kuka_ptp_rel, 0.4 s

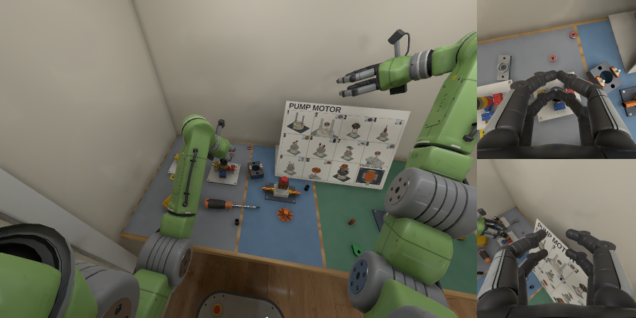R joints 22 41 71 18 95 -123 86, 690 -236 362, 54 62 -57, 75 -66 -1, 30, tips 18 -23 147, 18 23 146, -18 23 146, -18 -23 147. L joints -4 -18 82 63 44 -115 120, 595 138 101, 53 -14 -84, -25 -97 0, 0, tips 18 6 146, 18 -6 146, -18 -6 146, -18 6 146. Torso joints 618. Base. Camera 112 11 623, 66 10 -75, 15 -99 0

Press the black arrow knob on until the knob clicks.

R: PTP_REL {A1 -0.13, A2 0.36, A3 -0.49, A4 -0.08, A5 -0.25, A6 0.20, A7 -0.18}
R: GRIP(29.9)
L: PTP_REL {A1 0.11, A2 -0.32, A3 -1.46, A4 0.28, A5 -1.00, A6 2.03, A7 -1.29}
L: SET_middle({middle_x 0.0, middle_y -1.7, middle_z -0.3})
